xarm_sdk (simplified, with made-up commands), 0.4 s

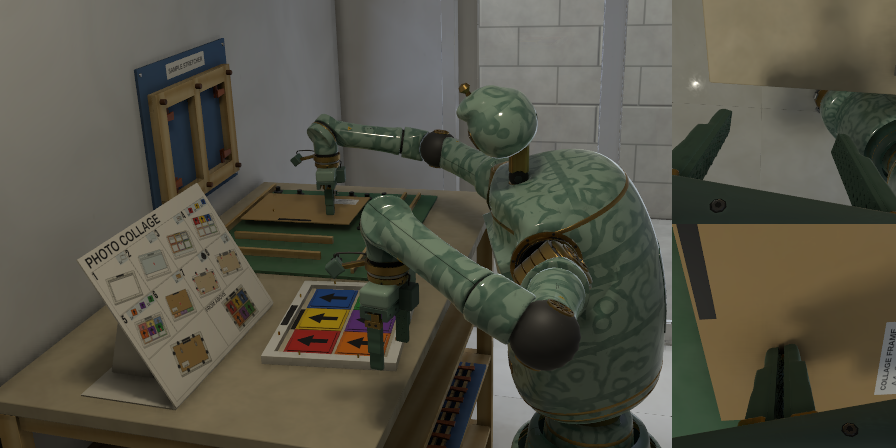R 556 -557 42, 0 0 -100, -7 -100 0, 3. L 401 363 131, 1 0 -100, -42 -91 0, 86. Base. Camera 384 1579 791, 7 -94 -35, -100 -5 -6
right.set_servo_cartesian([555.5, -557.3, 42.4, 179.8, 0.2, -4.0])
right.set_gripper_position(23)
left.set_servo_cartesian([401.2, 362.6, 131.0, -179.8, -0.5, -24.8])
left.set_gripper_position(664)
base.move(0.0, 0.0, 0.0)

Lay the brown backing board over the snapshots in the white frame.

right.set_servo_cartesian([555.3, -548.5, 77.0, 180.0, 0.0, -4.9])
right.set_gripper_position(0)
left.set_servo_cartesian([401.2, 362.3, 131.1, -179.8, -0.5, -24.8])
base.move(-0.1, 0.0, 0.0)
